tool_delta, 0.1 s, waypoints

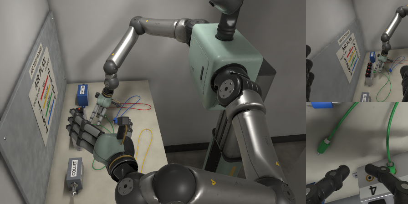R -259 985 1093, -35 94 0, -17 -6 -98, 22, tips 0 -20 145, 23 99 133, 0 19 146, -23 96 135. L -109 455 469, -42 10 90, 87 34 36, 126, tips 0 76 145, 23 -74 147, 0 -74 147, -23 -74 147. Base. Camera 1939, 3 63 78, 100 -5 0

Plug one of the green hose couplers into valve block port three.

R519456513519497538501t500500500i500503497m500500499r500505495 L499499500 B500501500
